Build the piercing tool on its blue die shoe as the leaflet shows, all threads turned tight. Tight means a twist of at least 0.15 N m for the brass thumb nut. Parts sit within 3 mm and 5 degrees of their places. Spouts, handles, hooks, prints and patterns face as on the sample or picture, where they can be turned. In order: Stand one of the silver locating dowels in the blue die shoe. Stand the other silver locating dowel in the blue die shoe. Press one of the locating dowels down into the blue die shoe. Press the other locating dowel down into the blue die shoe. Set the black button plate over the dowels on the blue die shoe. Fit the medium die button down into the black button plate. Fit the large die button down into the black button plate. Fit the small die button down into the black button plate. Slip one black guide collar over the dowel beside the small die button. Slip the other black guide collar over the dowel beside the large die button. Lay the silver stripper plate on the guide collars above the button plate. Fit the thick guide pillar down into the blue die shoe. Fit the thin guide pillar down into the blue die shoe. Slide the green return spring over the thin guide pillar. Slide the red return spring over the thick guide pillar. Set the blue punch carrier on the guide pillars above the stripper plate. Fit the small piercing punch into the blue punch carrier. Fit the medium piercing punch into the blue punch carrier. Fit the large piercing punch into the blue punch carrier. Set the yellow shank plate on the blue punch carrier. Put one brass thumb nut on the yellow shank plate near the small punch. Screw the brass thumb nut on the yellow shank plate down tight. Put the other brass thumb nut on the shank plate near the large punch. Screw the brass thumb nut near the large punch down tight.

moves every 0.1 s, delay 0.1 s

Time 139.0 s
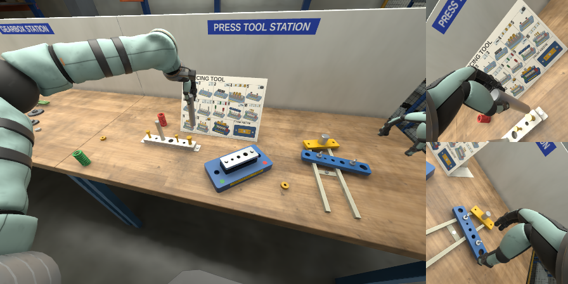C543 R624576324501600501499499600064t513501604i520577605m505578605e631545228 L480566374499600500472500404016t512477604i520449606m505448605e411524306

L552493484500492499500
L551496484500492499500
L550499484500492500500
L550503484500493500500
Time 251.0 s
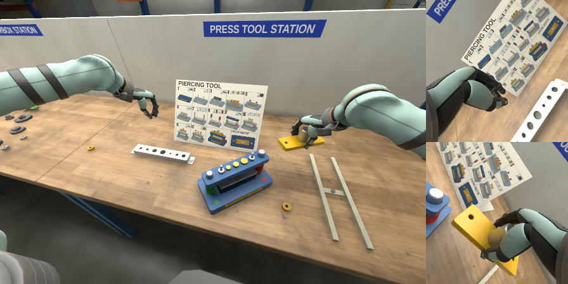C543 R568587340500600501477499597043t513510605i521566605m506567606e618556259 L441576366500600500452500412005t513470605i520452605m505452605e385531287

R450485484499494501500e484492519
R451487484500494501500e482493520
R450489484500494500500
R450491484500494500500
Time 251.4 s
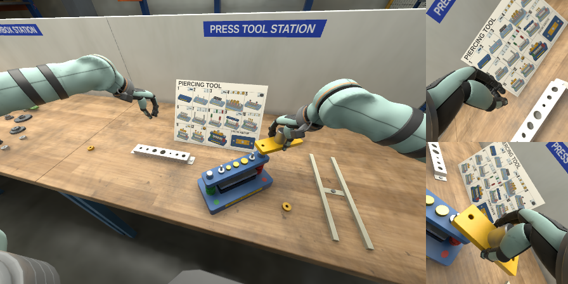C543 R546583334500600500469500595043t513510605i521566605m506567606e612553267 L441576366500600500452500412005t513470605i520452605m505452605e385531286

R451493485500494500500
R455497486500495500500
R461501487500496501500
R473505490500497501500
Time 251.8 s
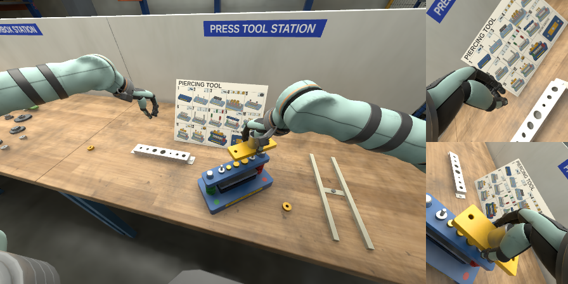C543 R525582328501600500461500592043t513510605i521566605m506567606e601550276 L441576366500600500452500412005t513470605i520452605m505452605e385531286

R486506493501498501500
R495502496
R500497498500499500500
hold
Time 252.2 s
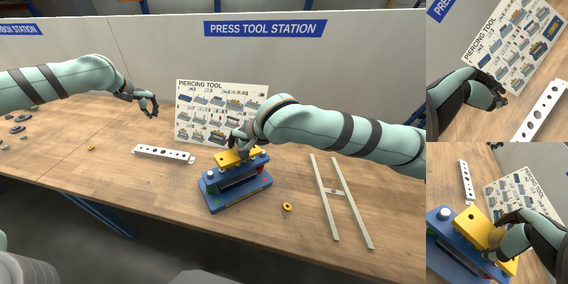C543 R516586326500600501458500591043t513510605i521566605m506567606e596552280 L441576366500600500452500412005t513470605i520452605m505452605e385531286

hold
hold
hold
R501496497
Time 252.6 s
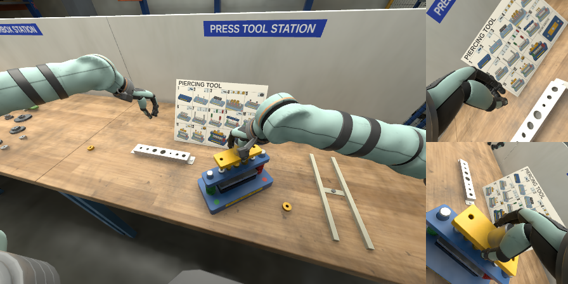C543 R516585326500600500457500590043t513510605i521566605m506567606e596552280 L441576366500600500452500412005t513470605i520452605m505452605e385531286

hold
hold
R501495498
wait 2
R501500498500501499500
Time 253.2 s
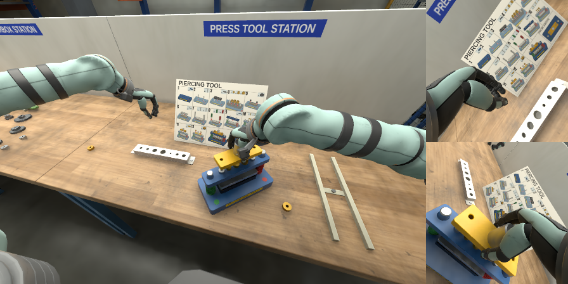C543 R516586325500600500457500590043t513510605i521566605m506567606e596552280 L441576366500600500452500412005t513470605i520452605m505452605e385531286

R501504498501502497500
R501504498
R501504498
R501506498
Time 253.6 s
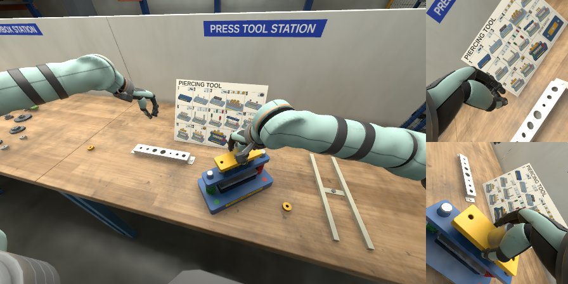C543 R517589325503600501459500591043t513510605i521566605m506567606e596553280 L441576366500600500452500412005t513470605i520452605m505452605e385531286

R500507498
R500506498
R501505498
R501502498
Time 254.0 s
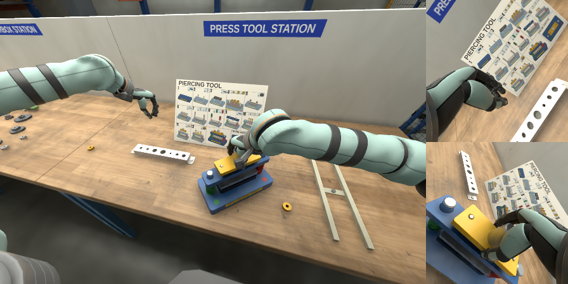C543 R516594325503600501459500591043t513510605i521566605m506567606e596557280 L441576366500600500452500412005t513470605i520452605m505452605e385531286

R501500498t503530492i498485497m499485496
Rt501511499i499495499m500495499
R500497499t500499500i500501500m500501500
Rt500499500i500501500m500501500
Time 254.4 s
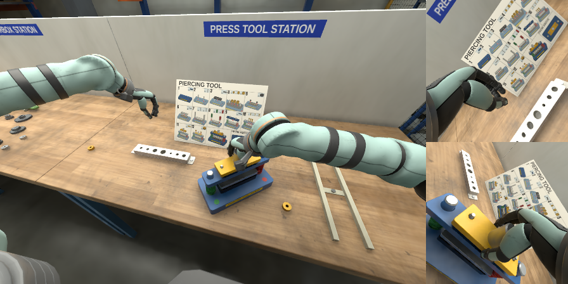C543 R516595326503600501459500591046t513509605i521567605m506567606e596557280 L441576366500600500452500412005t513470605i520452605m505452605e385531287

R501498499t500499500i500502500m500502500
Rt500499500i500502500m500502500
Rt500495499i500506500m500506500
Rt500492499i500509500m499509499
Rt500495500i500507500m499506500
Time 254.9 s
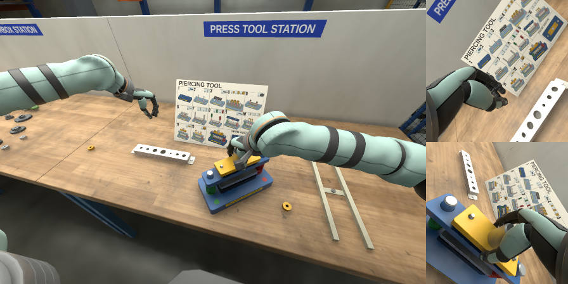C543 R516594326503600501459500591054t513505604i521572605m506572606e596557280 L441576366500600500452500412005t513470605i520452605m505452605e386531287

Rt500498500i499502500
Rt500501500
R501492498t500507500i499494500m500494500
R501482498t500512500i500489500m500489499
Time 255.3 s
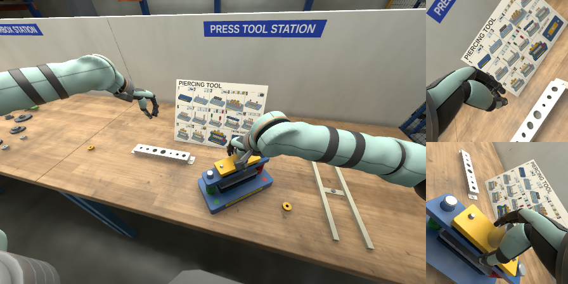C543 R517593326503600501459500591060t513503604i520575605m505576606e596556280 L441576366500600500452500412005t513470605i520452605m505452605e385531287

R501472498t500504500i500497500m500495499
R500463499t500511500i500496500m500496499
R500464499t500501500i500498500m500498500
R501473498t500504500i500495500m500496500
